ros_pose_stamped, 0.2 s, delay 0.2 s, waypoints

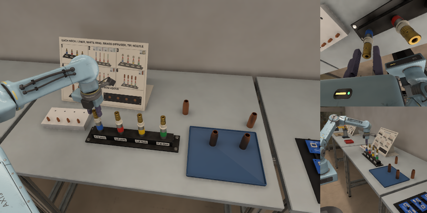R 589 102 147, 0 0 -100, -32 -95 0, 30. Base. Camera 48 -173 717, 71 6 -70, 6 -100 -3
pose: {position: {x: 0.5886, y: 0.1024, z: 0.1469}, orientation: {x: 0.987, y: -0.161, z: -0.002, w: 0.002}}
gripper: {position: 0.0304}
base: {forward: 0.0000, left: 0.0000, turn_left: 0.000}

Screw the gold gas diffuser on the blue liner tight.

pose: {position: {x: 0.5985, y: 0.1024, z: 0.1464}, orientation: {x: 0.975, y: 0.222, z: -0.005, w: 0.002}}
base: {forward: 0.0000, left: 0.0000, turn_left: -0.001}
